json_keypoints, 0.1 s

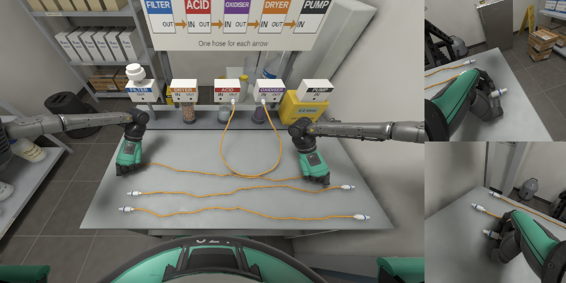R 354 -404 1, 6 -42 -91, -99 -16 1, 14, tips 17 27 106, 18 68 108, 7 44 74, -10 40 66, -22 39 60. L 385 352 2, -1 41 -91, 100 4 1, 14, tips 17 -27 107, 18 -67 108, 6 -44 74, -10 -40 66, -22 -39 60. Base. Head 0 49. Camera 112 0 535, 60 0 -80, 0 -100 0
{"right": {"points": [346.8, -353.5, 109.6, 370.7, -400.8, 0.6, 337.3, -406.2, 0.9], "thumb": [17.5, 26.8, 106.3], "index": [17.6, 67.5, 107.7], "middle": [6.5, 43.8, 74.1], "ring": [-9.8, 39.9, 66.2], "little": [-21.5, 38.8, 59.9]}, "left": {"points": [386.0, 303.0, 111.9, 401.5, 352.7, 2.4, 367.9, 351.3, 2.2], "thumb": [16.7, -27.1, 106.6], "index": [17.8, -67.5, 108.2], "middle": [6.2, -44.0, 74.3], "ring": [-9.8, -40.0, 66.2], "little": [-21.6, -39.3, 59.6]}, "base": [0.0, 0.0, 0.000], "head": [0.002, 0.851]}

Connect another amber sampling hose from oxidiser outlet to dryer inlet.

{"right": {"points": [346.7, -353.7, 102.0, 370.6, -400.9, -7.0, 337.6, -406.2, -6.8], "thumb": [17.4, 26.4, 106.2], "index": [17.5, 67.3, 107.4], "middle": [6.6, 43.8, 73.4], "ring": [-9.9, 39.9, 66.3], "little": [-21.3, 38.8, 59.9]}, "left": {"points": [386.0, 302.8, 104.7, 401.9, 352.3, -4.7, 368.2, 351.1, -5.0], "thumb": [16.7, -26.7, 106.9], "index": [17.4, -67.7, 108.2], "middle": [6.2, -44.0, 74.4], "ring": [-9.9, -40.0, 66.3], "little": [-21.5, -39.3, 59.6]}}
